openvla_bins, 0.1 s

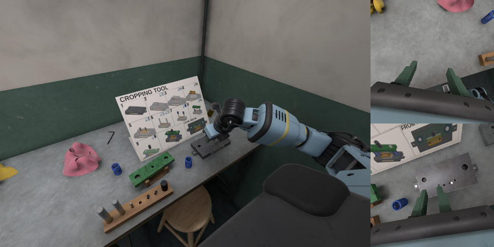R 110 68 624, -19 48 86, 88 -30 36, 22. L -469 282 285, -5 40 92, 99 -6 8, 68. Base. Head -32 39. Camera 545, 0 -78 -63

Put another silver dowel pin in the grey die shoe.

111 135 115 128 118 119 52 128 128 128 128 128 128 157 128 128 128 128 128
